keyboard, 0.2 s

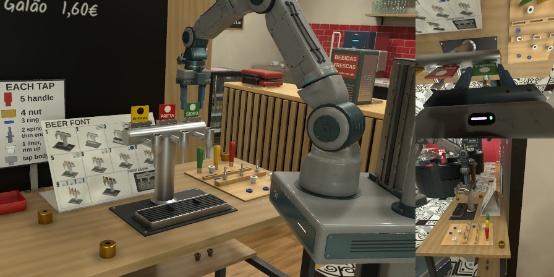R -38 248 1440, 0 100 0, 78 0 63, 59. Base. Camera 581, 1 24 97, 100 -6 0

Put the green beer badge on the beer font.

> z10
